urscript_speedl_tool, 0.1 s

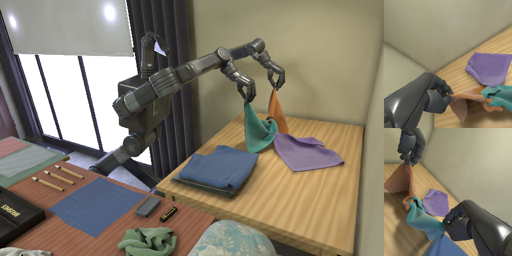R 219 370 1132, 5 100 -2, 95 -5 -32, 0, tips 16 47 121, 22 58 127, 3 54 125, -13 49 122, -28 50 109. L 395 370 1301, 0 100 -1, -92 0 39, 0, tips 14 -47 121, 22 -58 126, 3 -53 124, -12 -49 122, -27 -51 109. Base. Camera 1413, -3 40 92, 100 7 0

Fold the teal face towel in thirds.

speedl(in_tool([0.005, 0.004, 0.002, 0.00, 0.00, 0.00]), a=5) # right
rq_move(255) # right
set_thumb([0.000, 0.000, 0.000]) # right
set_index([0.000, 0.000, 0.000]) # right
set_middle([0.000, 0.000, 0.000]) # right
set_ring([0.000, 0.000, 0.000]) # right
set_little([0.000, 0.000, 0.000]) # right
speedl(in_tool([-0.005, -0.003, 0.004, 0.00, 0.00, 0.00]), a=5) # left
rq_move(255) # left
set_thumb([0.000, 0.000, 0.000]) # left
set_index([0.000, 0.000, 0.000]) # left
set_middle([0.000, 0.000, 0.000]) # left
set_ring([0.000, 0.000, 0.000]) # left
set_little([0.000, 0.000, 0.000]) # left
set_base([-0.155, 0.063, -0.10])
